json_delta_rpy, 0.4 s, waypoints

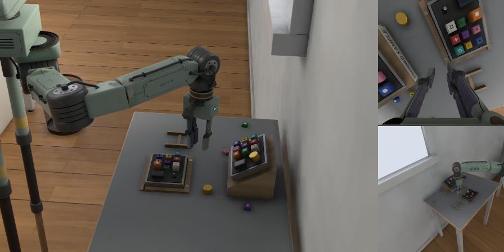R 688 -151 871, -1 1 -100, -86 52 1, 28. Base. Camera 603 -1417 1694, 4 85 -52, 100 -3 2

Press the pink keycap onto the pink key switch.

{"arm": {"position": {"x": 88.4, "y": 42.9, "z": -19.0}, "rotation": {"roll": -0.3, "pitch": -0.2, "yaw": -19.6}}, "base": {"forward": -0.1, "left": 0.0, "turn_left": 0.0}}
